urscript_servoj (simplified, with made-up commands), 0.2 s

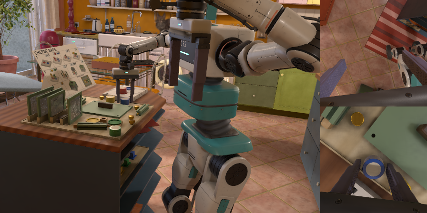R joints 106 105 -119 132 -103 82 -57, 263 -421 891, 1 0 -100, 100 -7 1, 58. L joints 150 77 -114 116 -62 115 -137, 310 370 1170, 0 0 -100, 0 -100 0, 128. Torso joints 394. Base. Camera 618 1008 1356, -34 -88 -32, -94 34 5
right: servoj([1.8492, 1.8360, -2.0779, 2.3026, -1.7917, 1.4388, -1.0001])
right: rq_move(139)
left: servoj([2.6265, 1.3352, -1.9932, 2.0204, -1.0755, 2.0091, -2.3946])
left: rq_move(0)
set_torso([0.394])
set_base([0.000, 0.000, 0.0000])

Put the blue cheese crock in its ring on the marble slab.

right: servoj([1.8451, 1.8347, -2.0823, 2.3005, -1.7956, 1.4310, -1.0005])
set_base([0.000, 0.000, -0.0003])
